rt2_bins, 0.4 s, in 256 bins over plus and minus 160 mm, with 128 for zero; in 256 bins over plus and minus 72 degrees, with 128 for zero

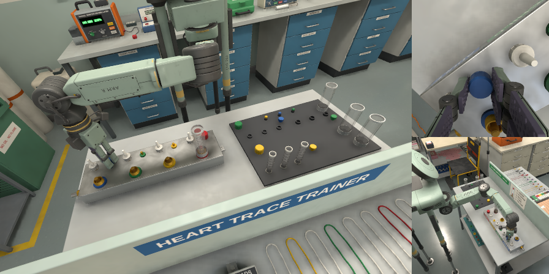R 581 -442 74, 1 -1 -100, 61 80 0, 28. Base. Camera 1040 -175 521, -69 11 -71, 26 96 -11

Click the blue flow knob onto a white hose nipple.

0 128 128 129 128 128 128 212 128 128 128
